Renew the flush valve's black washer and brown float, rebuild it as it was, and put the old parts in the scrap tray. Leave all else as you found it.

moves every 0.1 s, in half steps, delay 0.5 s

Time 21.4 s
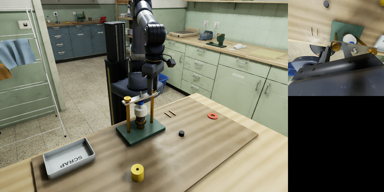C529 R506586418500600500436500423038e493508500

R498498501500498500479
hold
R500500500
hold
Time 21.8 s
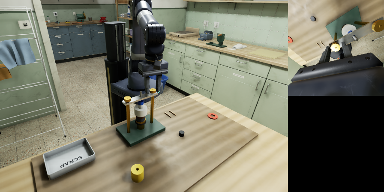C529 R506586418500600500407500463038e493508500

hold
hold
R498500501500500500492
hold
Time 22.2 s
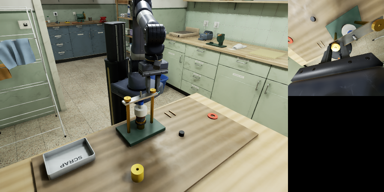C529 R506586419500600500407500462026e493508500

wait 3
R498500501500454500500
R498500501500408500500
R498500501500392500500
R499500503500392500500
R499500503500390500500
R499500503500390500500
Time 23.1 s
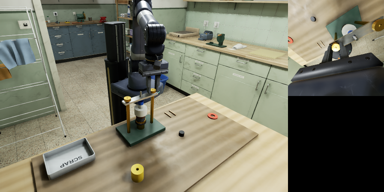C529 R506586418500600500413500451025e493508500

R499500503500388500500
R499500503500390500500
R499500503502392499500
R500500504502390499500
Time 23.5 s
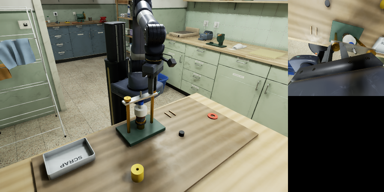C529 R506586418500600500477500403025e493508500

R500500504502390499500
R500500504502390499500
R500500504502390499500
R500500504501392502500
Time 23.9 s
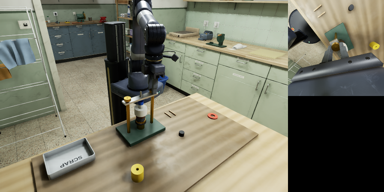C529 R506586418500600499556500417025e493508500

R500500504501390502500
R499500505501390502500
R499500505501388502500
R499500505501390502500
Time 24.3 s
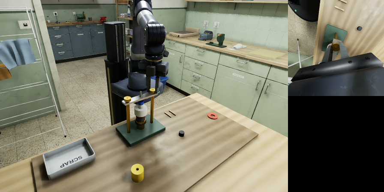C529 R506586418500600499599500485025e493508500

R499500505501392502500
R499500505501390502500
R499500505501390502500
R498500504501390502500
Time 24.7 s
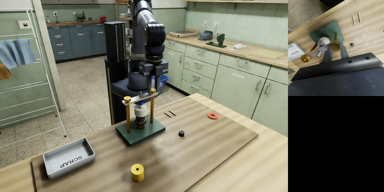C529 R506586418501600499577500564025e493508500

R498500504501392502500
R498500504499390503500
R498500504499390503500
R498500504500390500500
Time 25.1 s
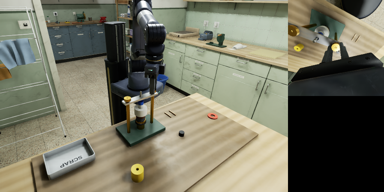C529 R506586418501600500506500600025e493508500

R498500504500390500500
R498500504500396500500
R498500504500430500500
R499500503500478500513
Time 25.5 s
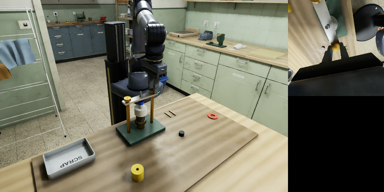C529 R506586418500600500431500572025e493507500

R498500501500538500500
R498500501500586500500
R500498500500606500500
R500498500500610500500
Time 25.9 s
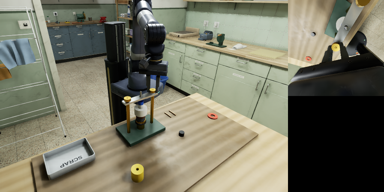C529 R506586419500600500401500511025e493507500

R500500500500610500500
R498500501500610500500
R498498501500610500500
R500498500500610500500
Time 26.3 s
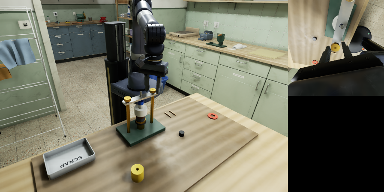C529 R506586419500600500418500558038e493507500

R500500500500610500500
R501500502500610500500
R499498503500608500500
R498498501500610500500
